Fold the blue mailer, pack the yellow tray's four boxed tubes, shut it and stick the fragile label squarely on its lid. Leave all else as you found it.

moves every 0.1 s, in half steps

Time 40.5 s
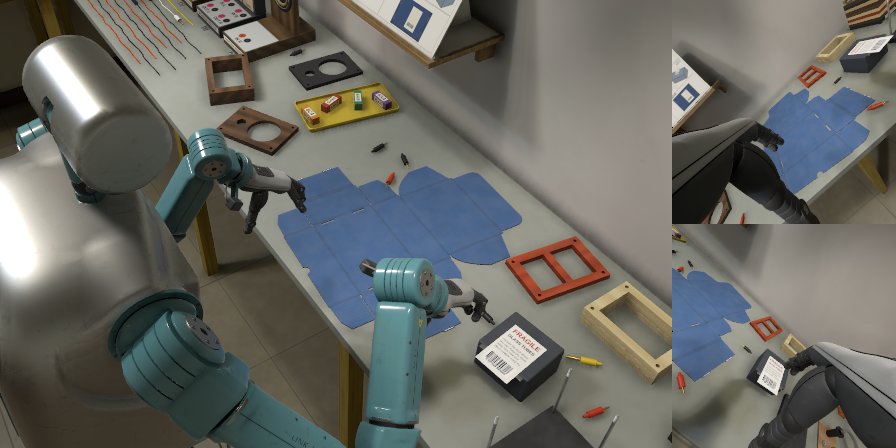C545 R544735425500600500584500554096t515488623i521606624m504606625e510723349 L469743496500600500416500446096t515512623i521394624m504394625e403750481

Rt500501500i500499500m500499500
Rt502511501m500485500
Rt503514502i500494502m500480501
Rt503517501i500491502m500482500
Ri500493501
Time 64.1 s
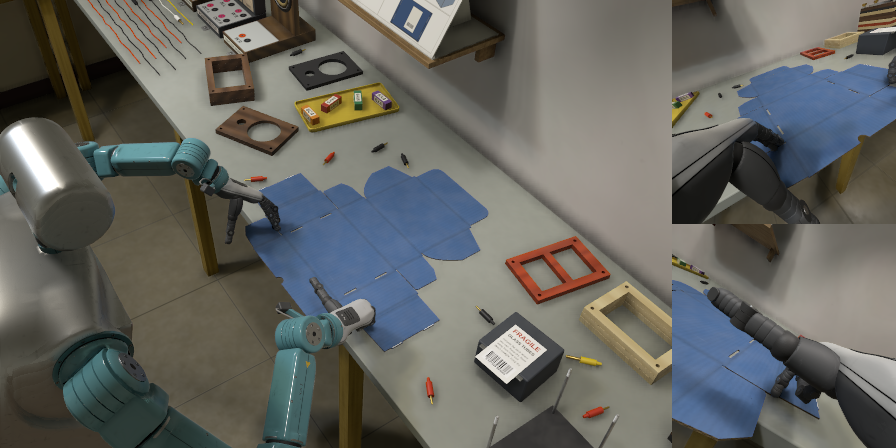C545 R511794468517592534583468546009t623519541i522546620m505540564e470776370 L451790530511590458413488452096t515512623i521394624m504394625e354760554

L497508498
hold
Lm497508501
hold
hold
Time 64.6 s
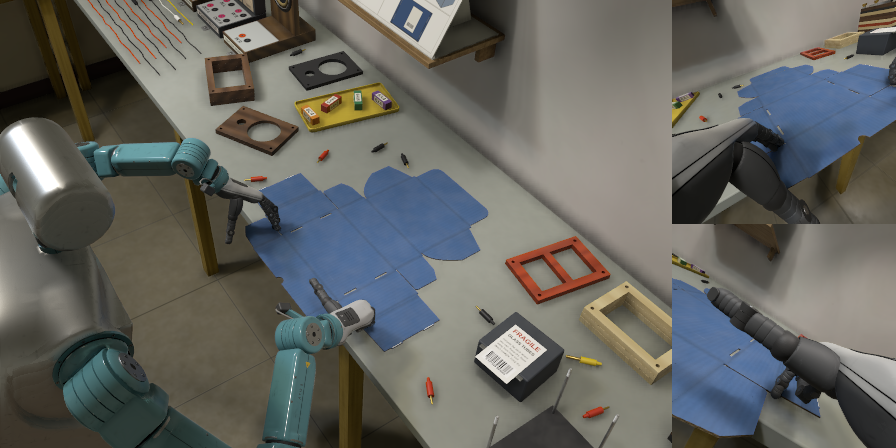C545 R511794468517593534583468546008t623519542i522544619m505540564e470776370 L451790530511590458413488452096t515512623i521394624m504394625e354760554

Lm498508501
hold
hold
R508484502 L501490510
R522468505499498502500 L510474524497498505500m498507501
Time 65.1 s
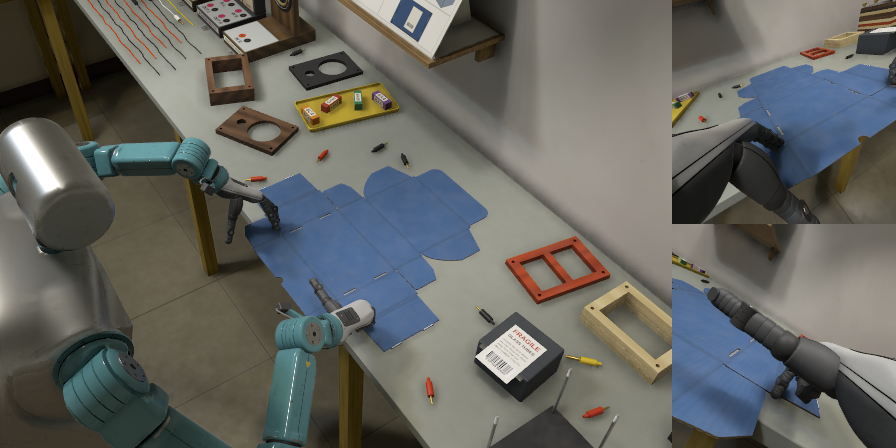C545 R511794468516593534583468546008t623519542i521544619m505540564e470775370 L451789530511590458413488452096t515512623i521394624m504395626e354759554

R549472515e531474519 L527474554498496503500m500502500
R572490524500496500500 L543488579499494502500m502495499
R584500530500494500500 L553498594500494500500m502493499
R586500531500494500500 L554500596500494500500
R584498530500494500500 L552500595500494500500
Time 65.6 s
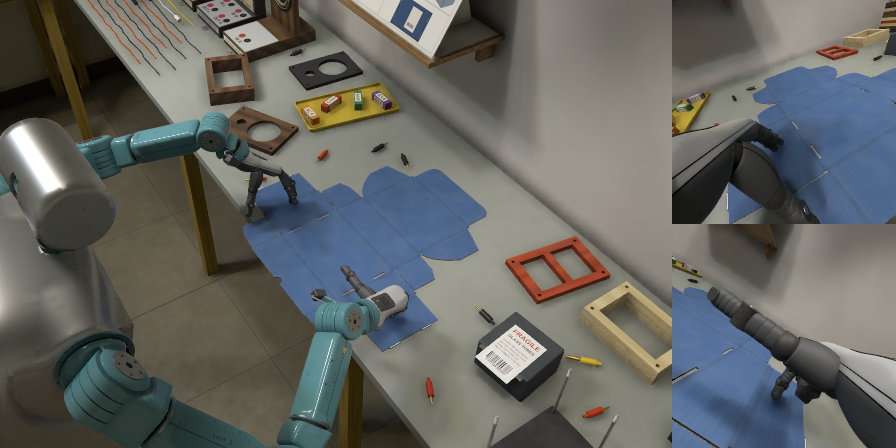C545 R529790474514593534581469550007t623519541i521542618m505540564e478769378 L462786551511590457416485448096t515512623i521394624m504394625e365756555

R584500530 L552500595501494498500
R581502531501496498500 L552504593501494498500
R573508529501496498500 L547508585
R548520517501496498500 L530518553503496499500
R518528505 L511528522
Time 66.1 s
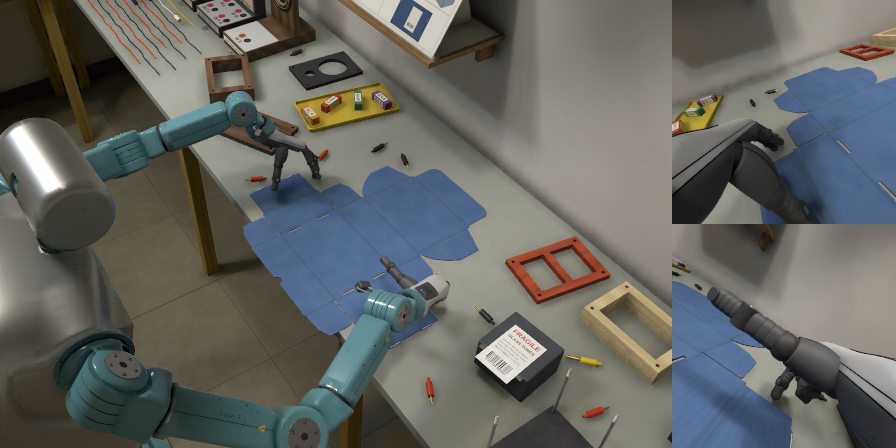C545 R548792481513593535579469553007t623519541i521542618m505540564e483763391 L474787572513589457418485445096t515512623i521394624m504394625e381751552

R494520494 L491522500
R482508488 L483510489
R476504477500502500500 L480504482500502500500e472504510
R473504471499504502500 L482504479499504502500
R470504467499504502500 L480504478
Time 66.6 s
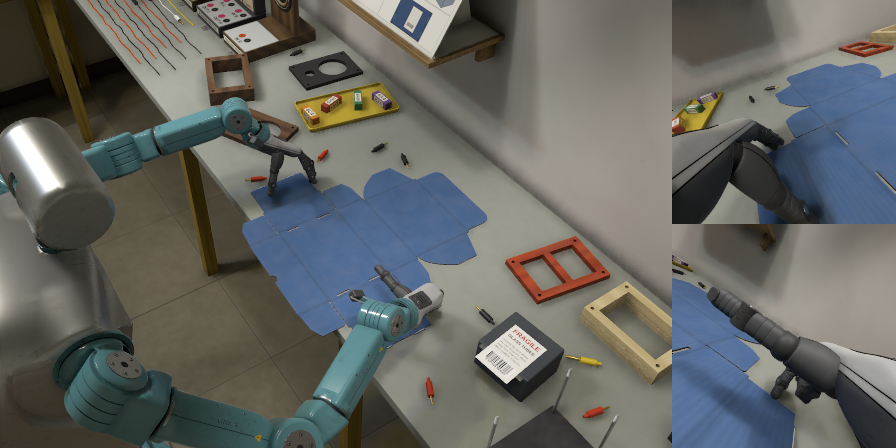C545 R544794477514593535579468552008t623519542i521544619m505540564e481766386 L470790569513590458417487445096t515512623i521394624m505392625e376753553

R470504467500504500500 L481504476499504502500m499502501
R470504467500504500500e492508457 L481504476499504502500m499503501
R470504467497504501500 L482504474499504502500
R468504466497504501500 L480504475499504502500m499504501
R468504466 L480504475499504502500m499504501
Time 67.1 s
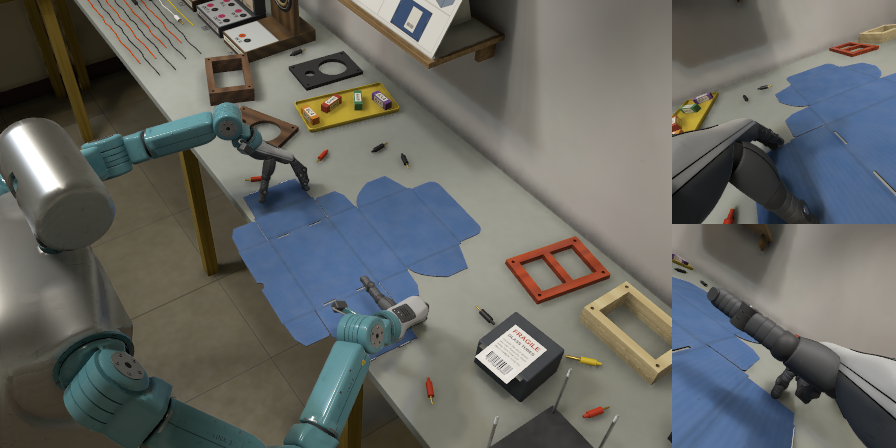C545 R536794469516593534581468549008t623519542i522544619m505540564e478768375 L466790563512590458416487448096t515512623i521394624m504392625e369755554

R468504466499504502500 L481504476498504503500m499505501
R470504467499504502500 L481504476496504503500
R470504467500504500500 L481504476497504501500
R473504471 L482504479499504502500
R483504481499502502500 L490504485m499503500
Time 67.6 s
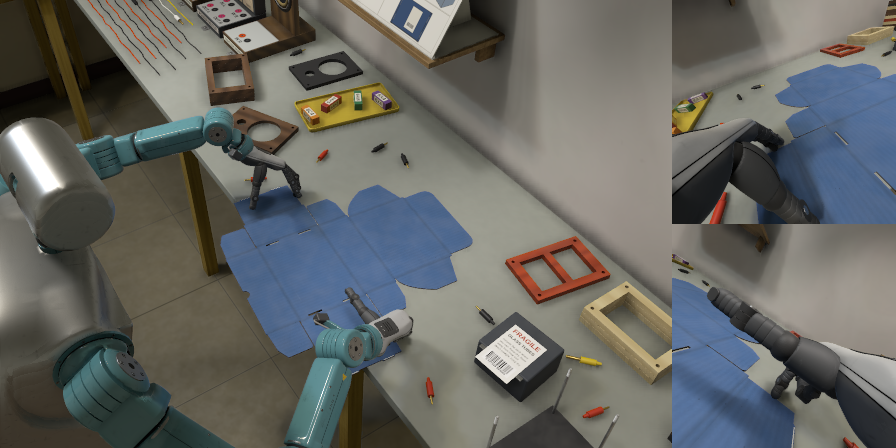C545 R529794461517593534582468547008t623519541i522544619m505540564e474770366 L462790558511590457414487451096t515512623i521394624m504394625e364756555

R493504492
hold
hold
R498482503 L499480497
R493460512498502499500 L501458489497500501500
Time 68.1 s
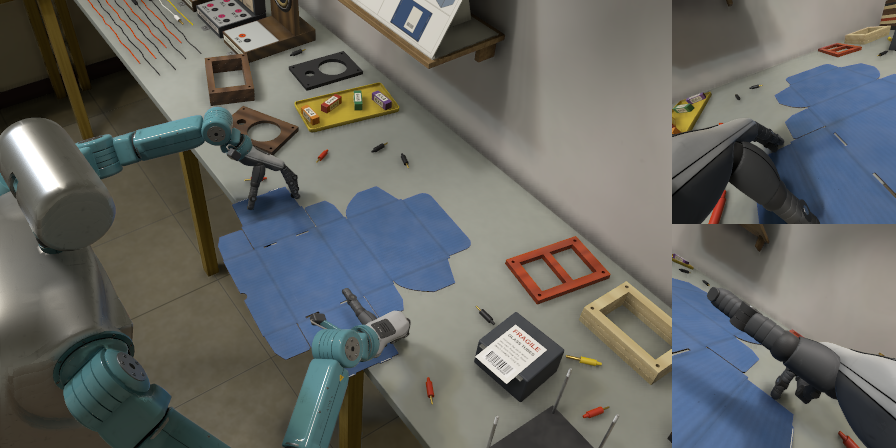C545 R528791460516593533583469546007t623519542i521543619m505540564e474769365 L461787556510590457414486451096t515512623i521394624m503396625e364756555

R485446540499504497500 L512460458493496492500m500500501
R485454560497506496500 L519484424490492485500m501498500
R522472547492508489500 L526502404488490480500m501498500
R568488517490512481500e518486542 L527508398487490479500
R591500498488512477500 L529512395487490479500m500499500
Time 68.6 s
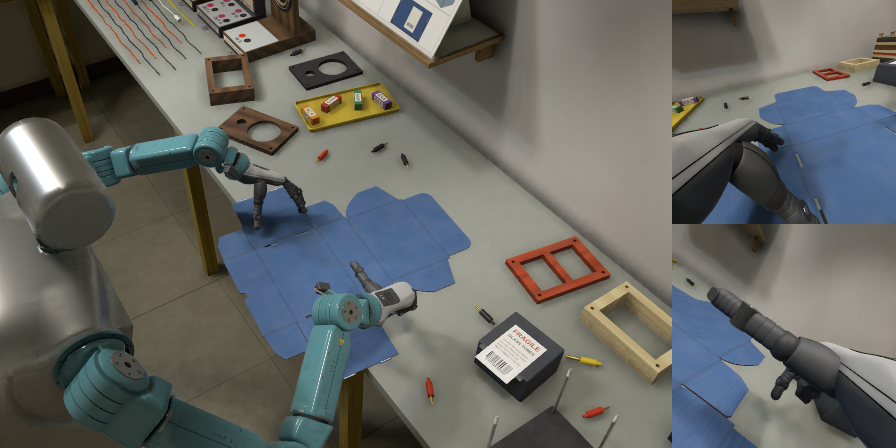C545 R535783469528592526583463542007t623519541i521542618m505540564e478768378 L467784535526583450416494446096t515512623i521394624m504394626e363761552

R596504492488510477500 L528514396487490479500
R595506489488508477500 L528514396487490479500
R595506489488510477500 L528512396487490479500
R596506487488510477500 L528512396487490479500e515560444
R594506491489510478500 L528514396488490477500e516562434
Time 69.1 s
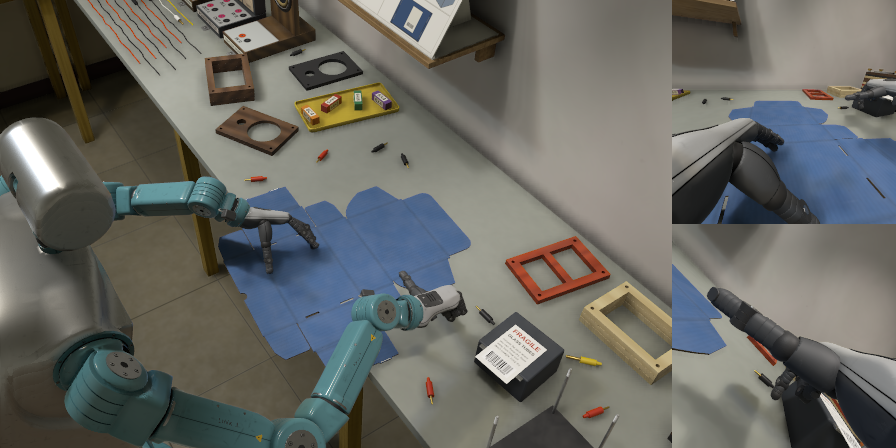C545 R561784465547587512578452540007t623519542i521542618m505540564e482764386 L475787507546569445421503438096t515512623i521394624m504394626e366776541

R583506491490508481500 L528514396488490477500e515564419
R564506492493506484500 L526514400488490480500e513562411
R535502494496504491500 L518520426490492485500e507546426
R513502498 L511528456495494488500
R502500501499500497500 L504526480504498484500
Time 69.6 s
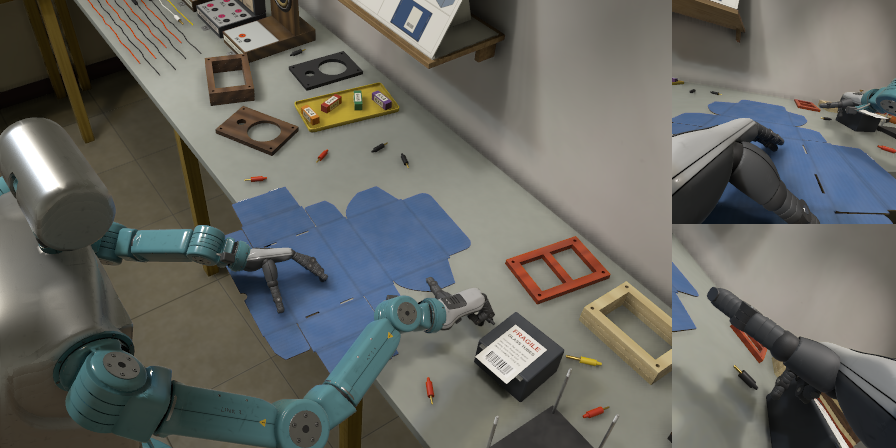C545 R573785464555583506575447539007t623519542i521542618m505540564e483762393 L480792488560557443427510433096t515512623i521394624m504394626e368790521

L498520492512500479500
L495516497518500476500
L497516498519500474500
L497516498519500474500t498500500
R499500502 L497516498520500472500
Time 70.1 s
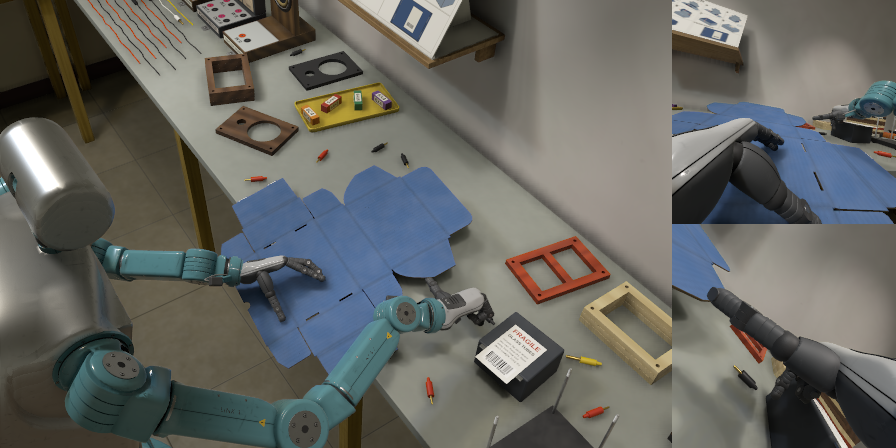C545 R572785464556583506575447539007t623519542i521542618m505540564e483762393 L480794487572549451432537436096t517512623i521394624m505393625e360794514

R492500518 L498514499519500474500t497500500
R481500538 L498514499517500477500m498501500
R474502552 L500512500510500485500t497500500
R472500555 Lt497500500
R471500557
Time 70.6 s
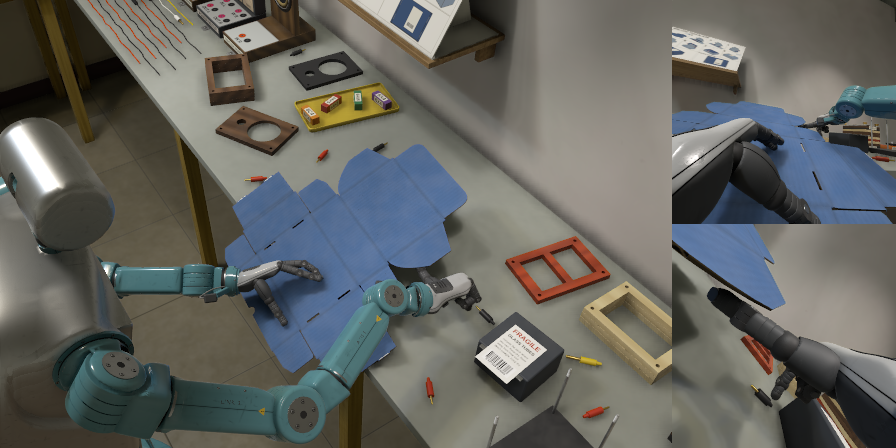C545 R567785475556583506575447539007t623519542i521542618m505540564e481763400 L479795486579542456439553441096t516512623i521394624m505392625e356798504

R471500557 L503506504500498504500t497500500m498503500
R473502553 L504502505493498512500t496500500
R477500546t500499499e493492533 L503500506487500520500
R485500531t500499498 L505500507484500525500m498503501e523480558
L506500506484500530500e528478557
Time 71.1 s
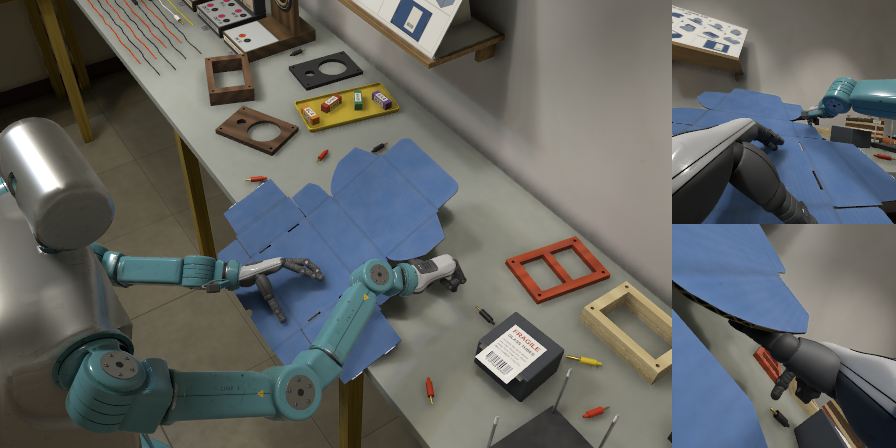C545 R561785485556583506575447539008t623519542i521542618m505540564e479762409 L480794487574548452434539436096t513512623i521394624m505393624e358796510

Rt500502498 L506500506483500531500t501500500m497503502e532478550
Rt500504500 L506502506481502531500t502500500
Rt499505500 L506504506478502531500t502500500
Rt499505500 L507508504478502531500m495502501
R500500500t500506499 L507510504478502531500
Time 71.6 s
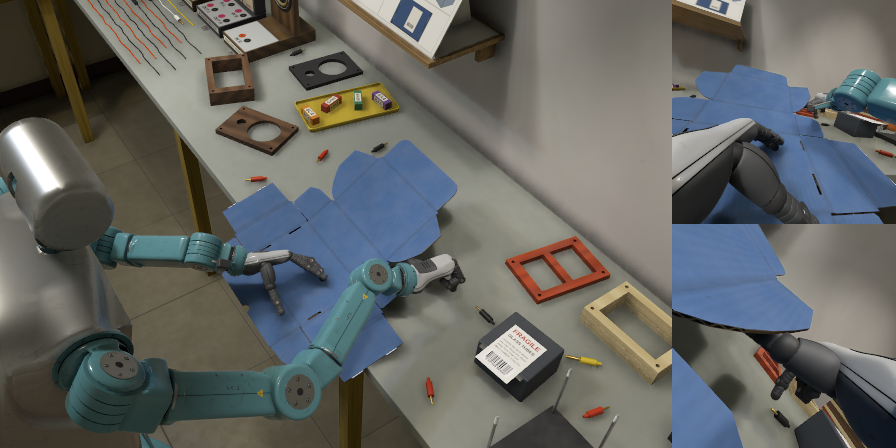C545 R561785486556582505575446540003t622524544i521542618m505540564e479762410 L480791488562554444428513432096t515512623i521394624m506394625e366791520

Rt500506499 L507514504477502533500
Rt500506499 L505514503477502533500m494501501
Rt500506499 L504514500479502530500m493501501
Rt500505499 L503514499486502522500
Rt500502498 Lm492502501
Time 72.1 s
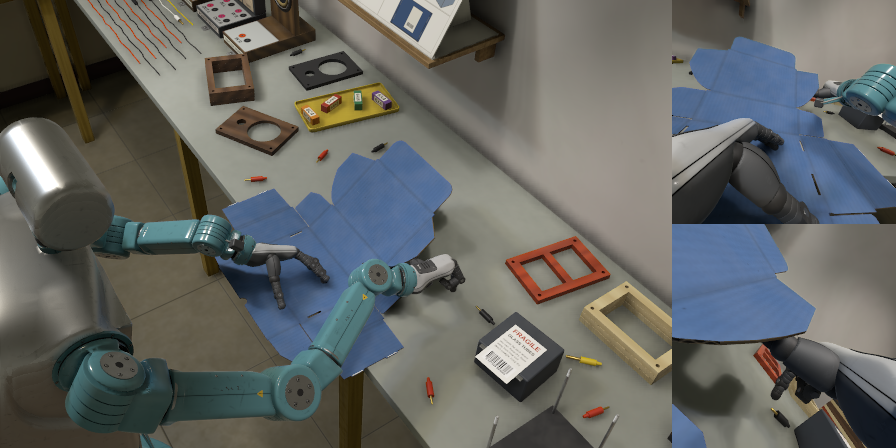C545 R561785486556582506574446540000t622531546i521542618m505540564e479762410 L481790488553556437427492432096t515512623i521394624m507394625e372787524

Rt501497495
Rt501492492 Lm491502501
Rt502489491
R495500504503494504500t502490491 Lm491502501
R486500513507482508500t501495494 Lm491502501
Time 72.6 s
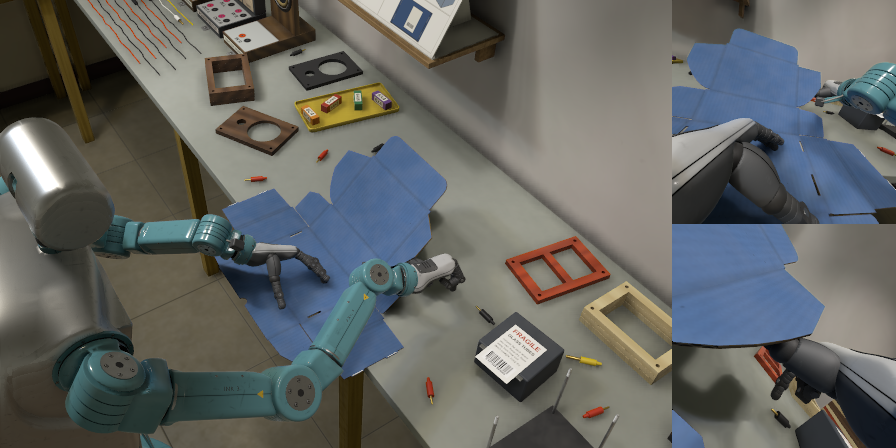C545 R561785486555583507575447540004t623523540i521542618m505540564e479762409 L481790488553556437427492432096t515512623i521394624m506394625e372787524

R475500520509474512500t500499495 Lm490502501
R470500525510468515500t500503498
R467500523512466516500t500506499
R463498514514466517500t500506499
R453496502512468516500t500506499
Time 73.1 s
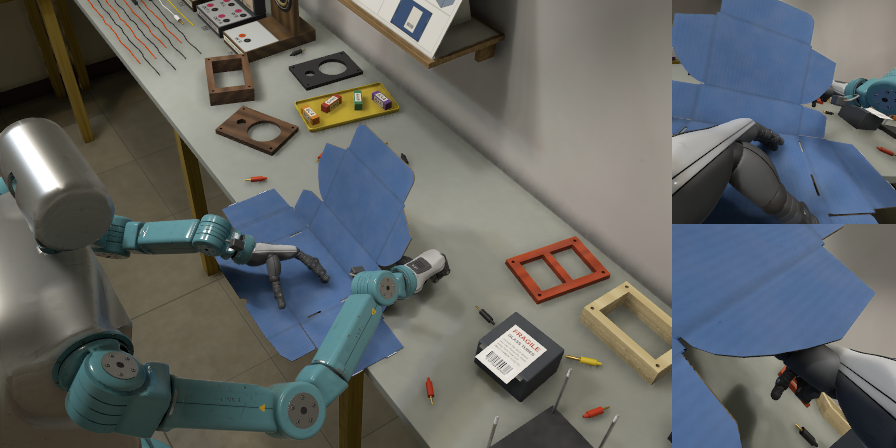C545 R552785491540587528569451554000t623529539i521542618m505540564e481762401 L481790488553556437427493432096t515512623i521394624m505393625e372787524

R444498485505472512500t499504500 Lm490503501
R438500472500478504500t499500500
R437502461494484494500t500494501
R438504454493490484500t501493501e489518430
R439504453495498477500t501496501e480526432
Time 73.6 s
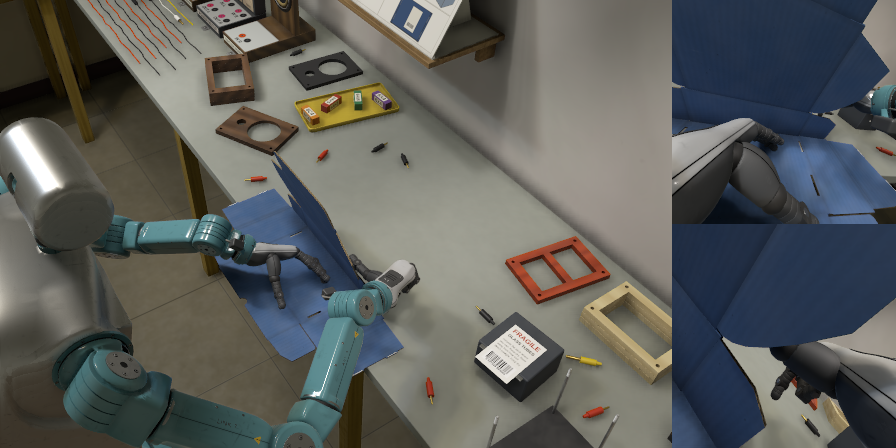C545 R535784483537587533557451566000t622532540i521542618m505540564e481765384 L481789488553556436427493432096t515512623i521394624m504393625e372787524

R444506453497504473500
R451512457498508474500t501497500
R464512466500508479500t501495498
R482508483500504488500t501491496
R505496491498502499500t501484495
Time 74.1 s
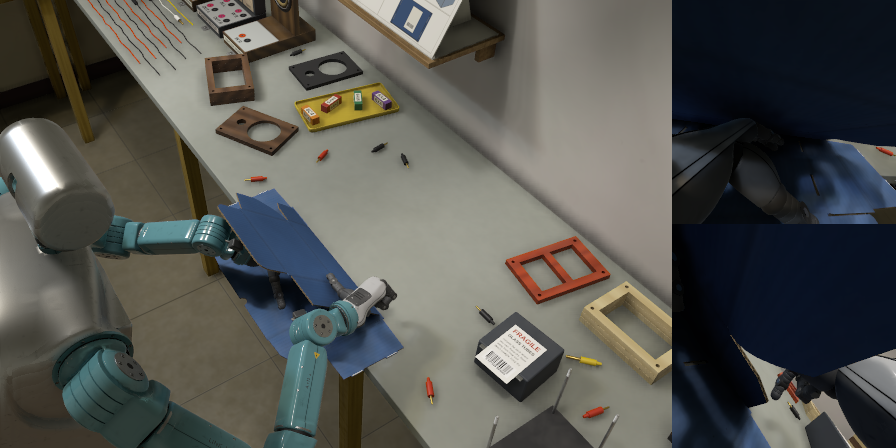C545 R526785474552580529553443563000t621535541i521542618m505540564e474773374 L481789488554556437427493432096t515512623i521394624m504393625e372787524

R527476488495502509500t502480494
R555460483494506515500t502482492
R586456486495510522500t501490491
R601470494496514523500t500496494
R606492506500516521500t499504498
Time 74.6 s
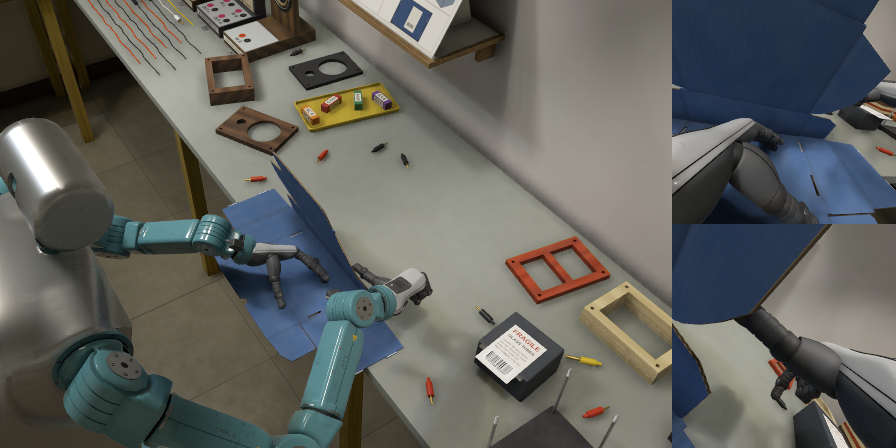C545 R544777471540589522567455559011t624516530i521542618m505540564e482763378 L481789488553556436427493432096t515512623i521394624m504393625e372787524

R604514503500518516500t499512503
R596528480499522513500t500516505 Lm491504501
R581530458498522512500t498514513e510480519 L498518499494498510500
R562528450499520511500t499498511e508484502 L498506499494494510500
R542520457499516506500t500490506 L498492499494492510500
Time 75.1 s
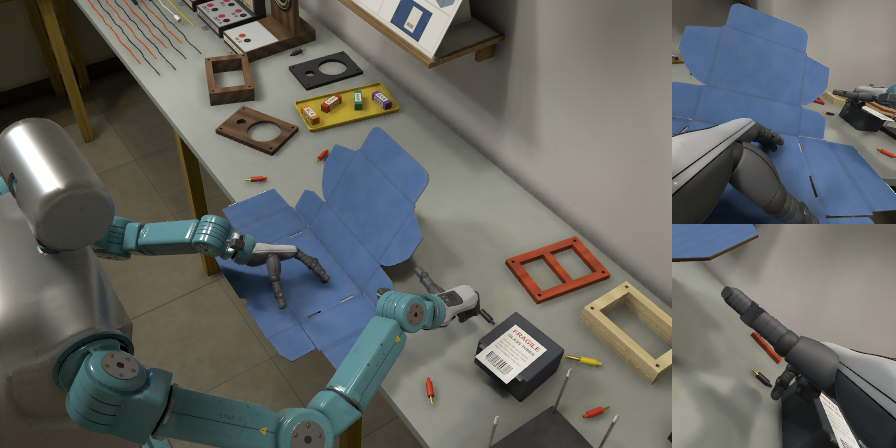C545 R564783463532594515582465546000t623528542i521542618m505540564e485758387 L481789487554556437428491431096t515512623i521394624m502393626e373787523

R517512477t501489500 L497482501495490509500e515496497
L496480500496490507500m494504501e514494499
R500500500 L498486499m500501500
Lm505498499
Rt500499500 Lm507497499
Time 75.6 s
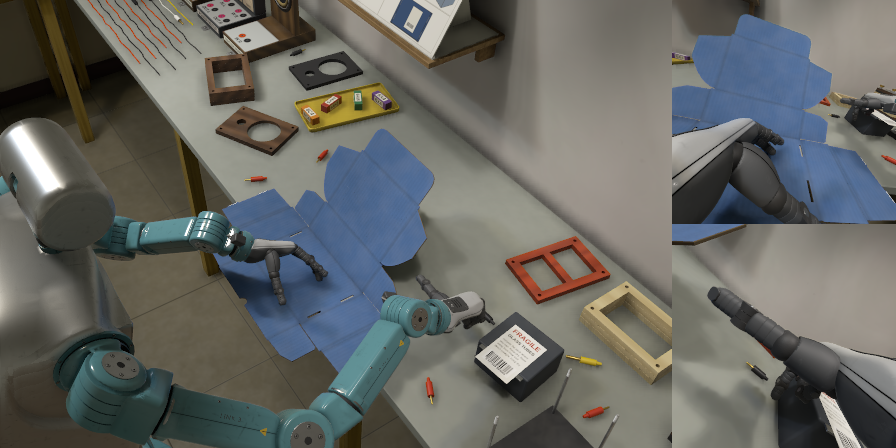C545 R566784461532594514583465544007t623520541i521542618m505540564e485758386 L481785487555557439433488427096t515512623i521394624m499396626e375787522

Lm506497499
Lm504498500
hold
hold
L502502508509512500500
L503502515516522500500
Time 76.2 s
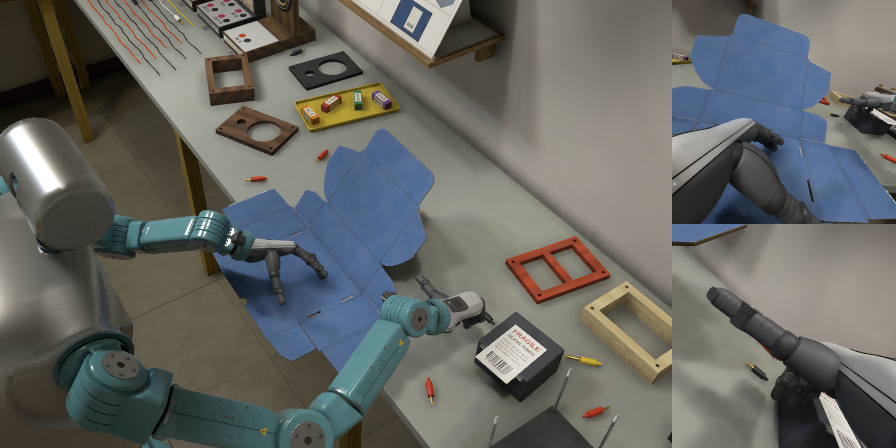C545 R565784461532594514583465544008t623519541i521542618m505540564e485758386 L481785488553558439430489429096t515512623i521394624m504393626e376786524

L504502523519528499500
R495500497 L504502523522530498500
R475502484502502501500 L504502523523532499500
R452504467502504501500 L504502523523532499500
R431506451502506501500 L504502521522530498500
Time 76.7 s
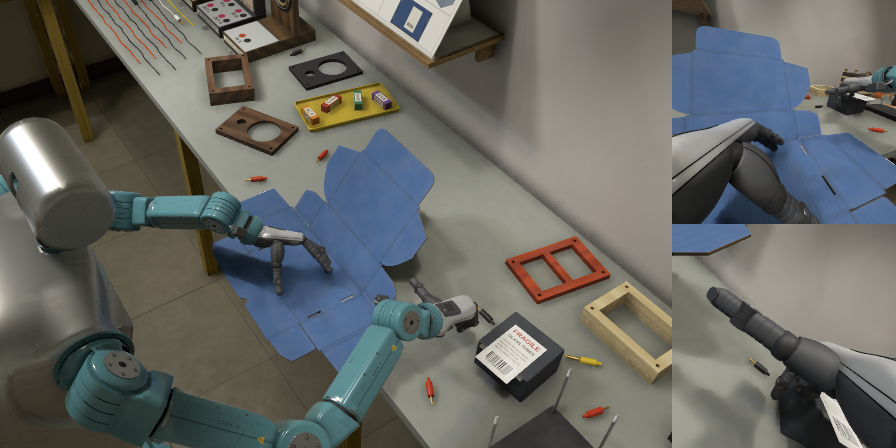C545 R560784458532594514583465543008t623519541i521542618m505540564e484760381 L482787494537570439414502450096t515512623i521394624m504393626e377777535

R417504443503506502500 L504502521522530498500
R410504439503506504500 L504502521522530498500
R408506440503506504500e469502412 L504502521522530498500
R409508441503506502500 L504502521523530499500
R410506439505506503500 L504502521523532499500
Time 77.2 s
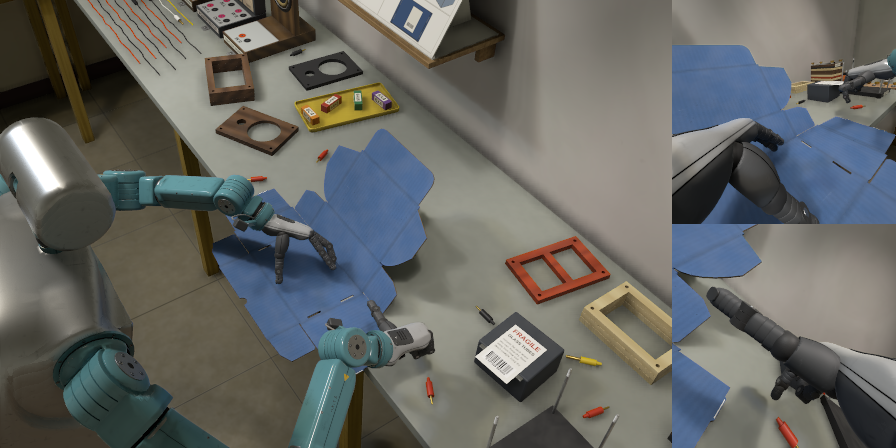C545 R537785443532593516586464537008t623519541i521542618m505540564e476763358 L482787500522581446403511477096t515512623i521394624m504393626e380767543

R410506439504506505500 L504502523522532498500
R409506438503506504500 L504502523522530498500
R410508439503506504500e466458424 L503502520523530499500
R411514442505508503500e468450430 L504502518523530499500
R420536454510508503500 L504504518523530499500
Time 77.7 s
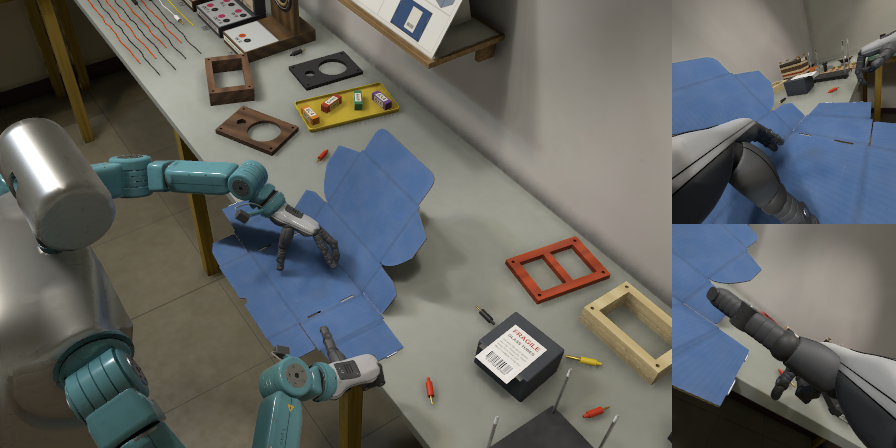C545 R516787428531593517588465532008t623519541i521542618m505540564e466754338 L483788505511590458401514504096t515512623i521394624m504393626e385760545

R433564468513508505500 L504504518522532498500
R456590485516506504500 L504504518522532498500
R475602500519506503500 L503502520523530499500
R484608509520506504500 L503502520523530499500
R483606514520506504500e448568515 L503502520523530499500
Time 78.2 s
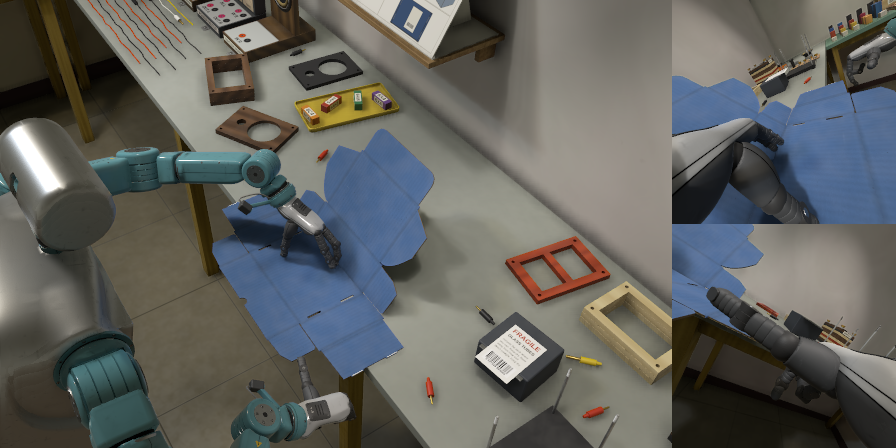C545 R503807424530591529591464521008t623519541i521542618m505540564e454762333 L483789511503597475407511534096t515512623i521394624m504393626e391755544

R475598525519506503500e447572526 L503504520523530499500
R464582540517506503500e447576537 L502506517521530500500
R453550563515504502500 L501514514516522500500
R446520580511504501500 L501522510510514499500
R447500587506504501500 L500528504505506498500
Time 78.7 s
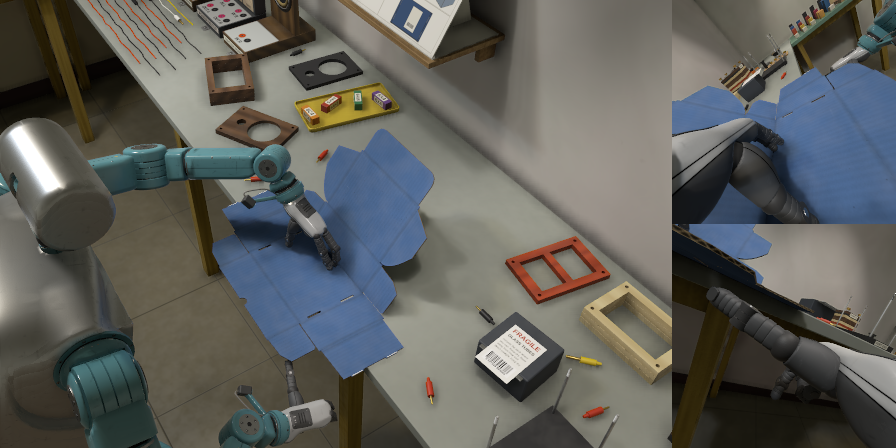C545 R492827438529586542593464510008t623519541i521542618m505540564e441782344 L484792516500600493418504558096t515512623i521394624m504393626e395752543

R451490580504502500500e475550566 L500530500
R462472552500502500500e489528544 L497530501501500503500
R477452521493504501500
R489438499482506499500 L496530503t500498501
R499432486474506497500 Lt500497501m501498500
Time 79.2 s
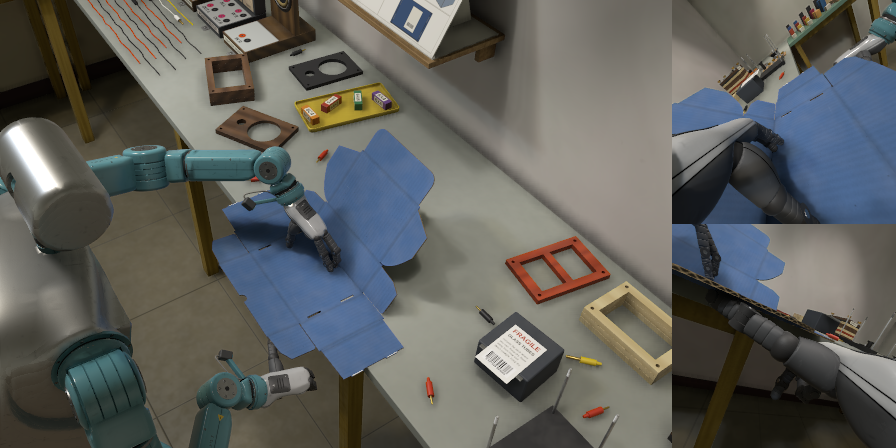C545 R484819449531587539593464508008t623518543i521542618m505540564e438789356 L484793516501600494419504559096t515514622i521394624m504395625e395752542

R508430486470504497500t501502496
R516428491470500497500t501503491e542504539
R524428497469498494500t502506485e553500548 Lt499496501m500497500
R532430504468498491500t502506484e554496555 Lt499495501
R536432509472496489500t501505488 Lm500496501
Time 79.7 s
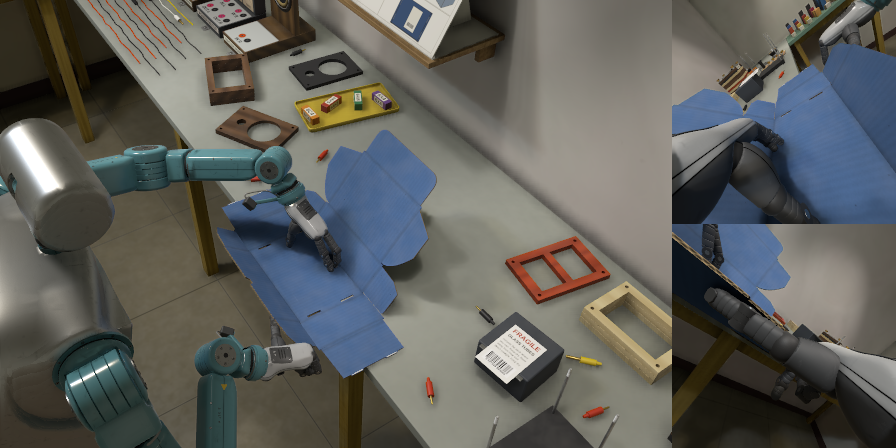C545 R488800445538592510590461519009t624517540i521542618m505540564e448790366 L484793516500600495419503558096t516514622i521394624m504395625e396751542

R541438513475496488500t500508490 Lt499494501
R550450521478496486500t500510497
R557462529484494484500t499509503
R561476534487492486500t499503508 Lt498495501
R563492535488494489500t497499513e536482527 Lt498494501
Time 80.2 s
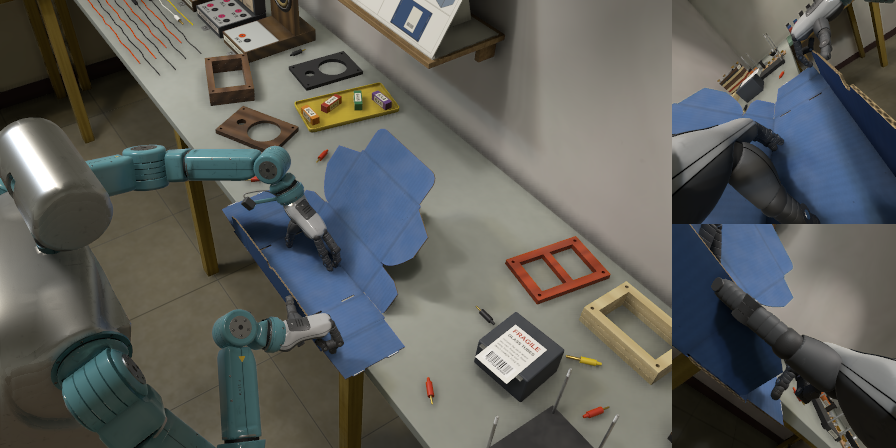C545 R500788450551586496582454534006t624521535i521542618m505540564e459786376 L484793516501600495419504558096t516512622i521394624m504393625e395752542

R558504532483500490500t496496517e531486535
R548512524476506489500t496496518e521490541 Lm501499500
R528512516483506493500t497499512e510496531 Lt498495501
R511510504t500504503
R492506493506498506500t500506499 Lm501500501
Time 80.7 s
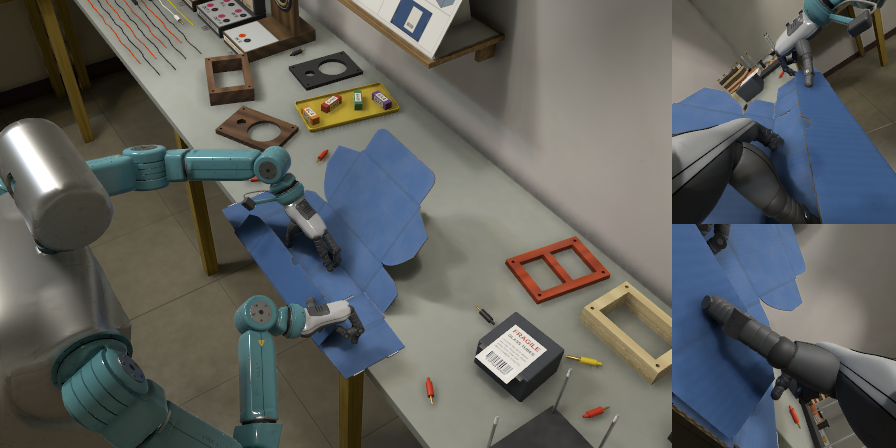C545 R510788455556582487579453539011t622515546i521542618m505540564e464784382 L484793516500600495419503558096t516512622i521394624m504393625e396752542

R476502485516494513500t500506499
R466502474521490521500t500506499
R462504465520488525500t500506499
R468504459518488530500t500506499 Lm501500501
R475500459515488531500t500506499
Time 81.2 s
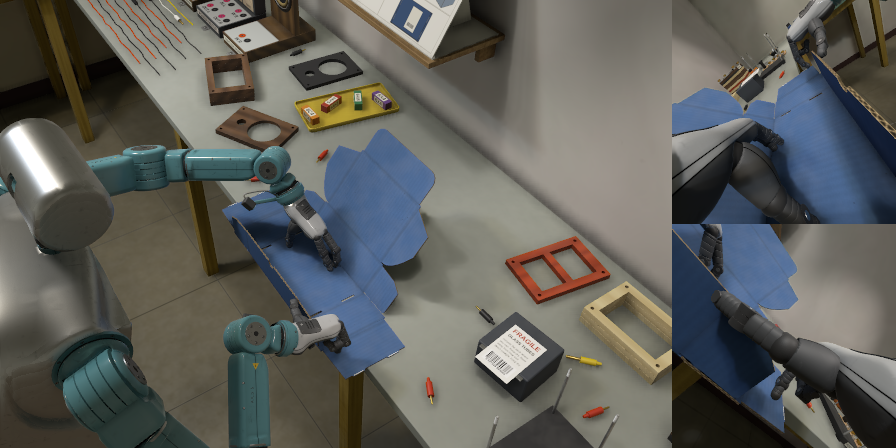C545 R501789448540592506583462540004t622523544i521542618m505540564e460784368 L484793516501600494419504558096t516513622i521394624m504393625e395752542

R493484467514488533500t500506499e509470446 Lt497494501
R509468475512490532500t501497499e523464462
R519458483512490532500t501493498
R518462487511490529500 Lt497494501
R513476493506494517500t500496499 Lm501501501
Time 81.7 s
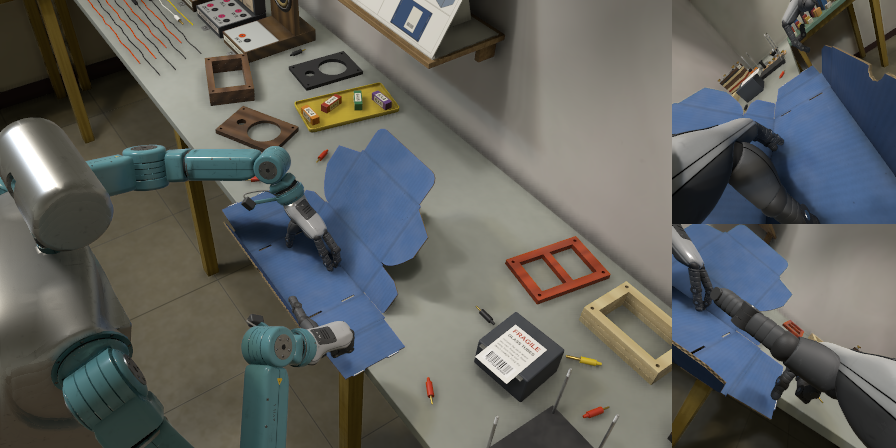C545 R501781442512597520587480545006t623521541i521542618m505540564e465776358 L484793516501600495419504558096t516512622i521394624m504393625e395752542

Rt500498500
R503502502
hold
hold
R513506510507494513500t492491525i502528507m500502529
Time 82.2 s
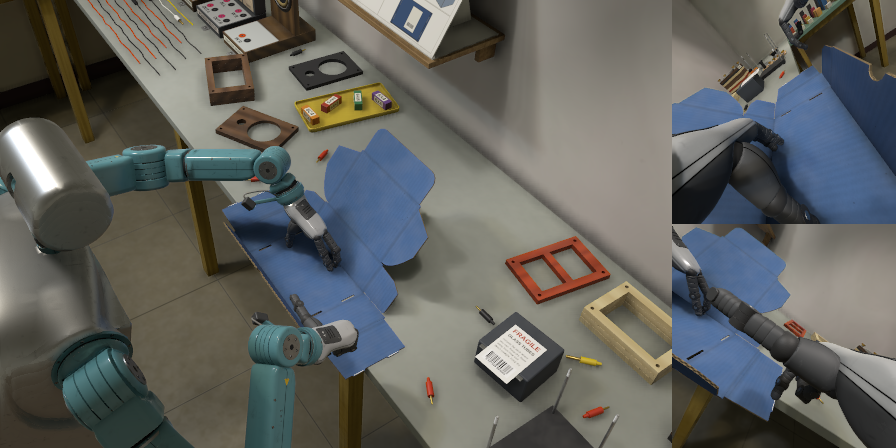C545 R501779442508597521587482546008t623518543i521543619m506540565e465775358 L484793516501600494419504558096t516513622i521394624m504393625e395752542

R525508516512488523500t472482553i500550508m499542560
R532508520517486528500t446478566i499551505m498560555 Lt496494501
R533508523518484529500t420481554i498537498m499559527 Lm501502501
R533508523518484530500t423487530m500527503
R536510522518484530500m500514499
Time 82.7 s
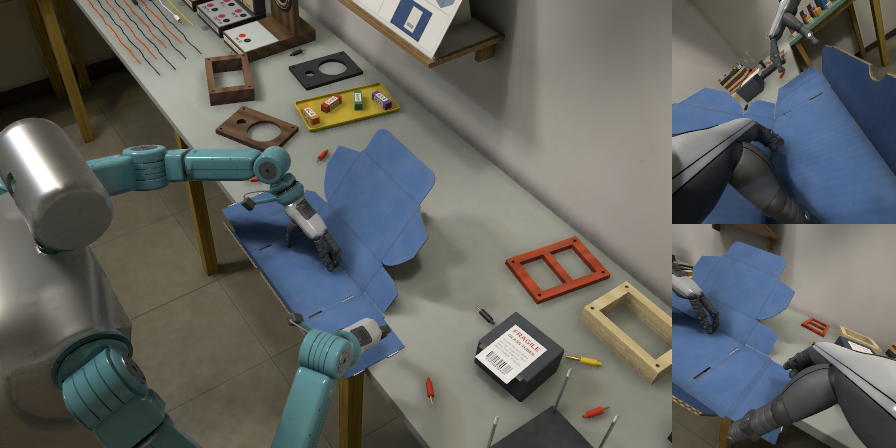C545 R508781448480592534582497557096t531488623i521605625m504600626e467774360 L484793516501600494419504558096t515513622i521394624m504393625e395752542

R538510526518484530500
R543512533518484529500t490500500m500505500
R555518549515484527500
R568522563512482523500
R569524573510484519500
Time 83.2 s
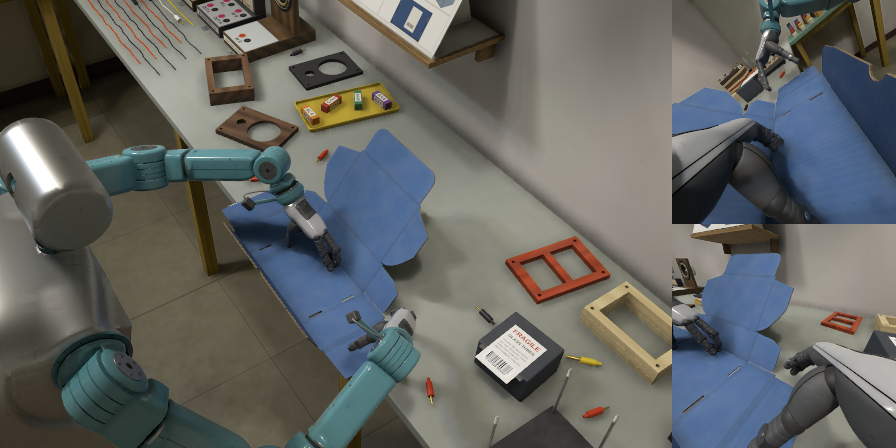C545 R520784460453578541571507570096t516487623i521606624m504606625e475772375 L484793516501600494419504558096t515513622i521394624m504393625e395752542

R560524577508486514500
R523520574503490506500
R486512563499494502500
R461498524497488498500
R453482485495480493500
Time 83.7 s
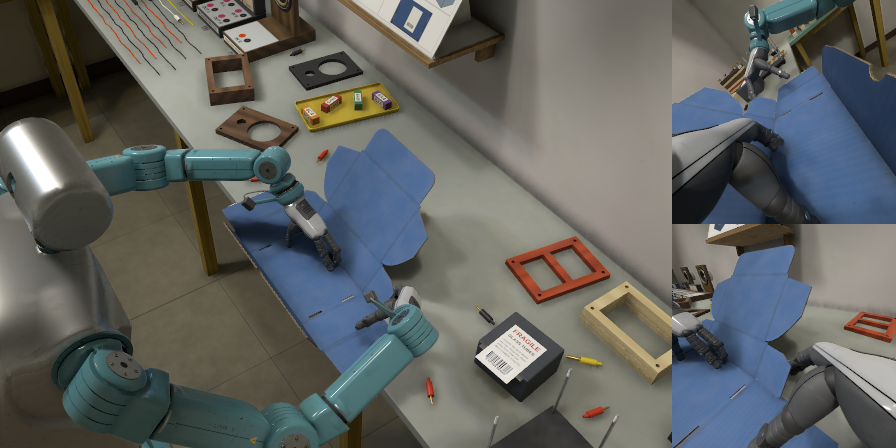C545 R520785472445575536563508578096t515487623i521606624m504606625e479767392 L484793516501600494419504558096t516513622i521394624m504393625e395752542

R451472477492472489500 Lm501502501
R451466489491468488500
R458468506490466485500 Lt496494501
R461478517489468483500
R461488529487472479500 Lm501503501
